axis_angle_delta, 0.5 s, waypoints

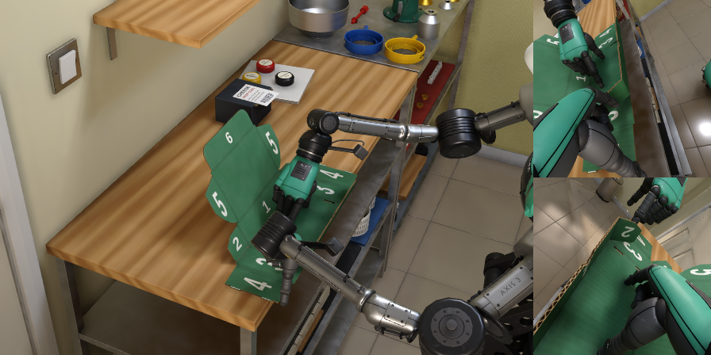R 568 14 853, 12 -1 -99, 12 99 1, 71, tips 16 -12 123, 15 104 124, 7 44 74, -10 40 67, -21 39 60. L 521 219 875, -1 0 -100, -15 99 0, 71, tips 15 12 123, 15 -104 124, 6 -44 74, -10 -40 66, -21 -39 59. Base. Camera 253 1205 1863, 25 -77 -59, -95 -32 2

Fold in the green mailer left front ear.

right position: -0.2 -0.2 -1.4; rotation: -0.42 0.88 -0.22 1.0; gripper: 5.6; thumb: 0.8 1.3 0.4; index: 0.1 -1.3 0.3; middle: 0.0 0.0 0.1; ring: 0.0 0.0 0.0; little: 0.0 0.0 0.0
left position: -1.2 -5.4 -0.4; rotation: 0.47 -0.67 0.57 0.2; gripper: 7.2; thumb: 0.0 0.0 0.0; index: 0.0 -0.2 -0.1; middle: 0.0 0.0 0.0; ring: 0.0 0.0 0.0; little: 0.0 0.0 0.0
base: 0.0 0.0 0.0
